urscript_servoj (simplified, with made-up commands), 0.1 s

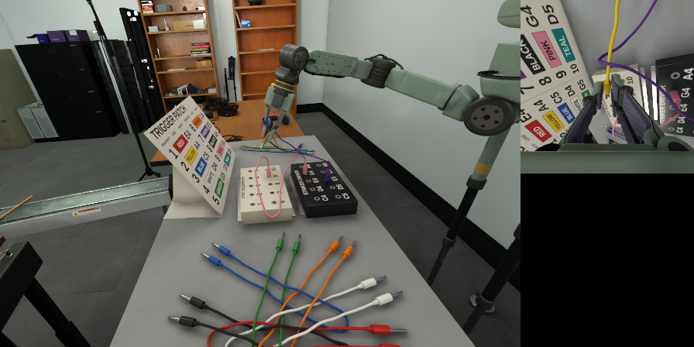R joints 41 104 -80 81 -84 81 133, 876 47 158, 33 16 -93, -94 3 -33, 13. Torso joints 599. Base. Camera 712 815 447, 22 -84 -49, -97 -22 -6
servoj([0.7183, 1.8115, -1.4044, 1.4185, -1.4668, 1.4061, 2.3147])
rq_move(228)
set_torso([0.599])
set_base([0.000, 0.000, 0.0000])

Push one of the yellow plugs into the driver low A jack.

servoj([0.7508, 1.8440, -1.3959, 1.5068, -1.5075, 1.3922, 2.2340])
rq_move(254)
set_base([0.000, 0.000, -0.0001])
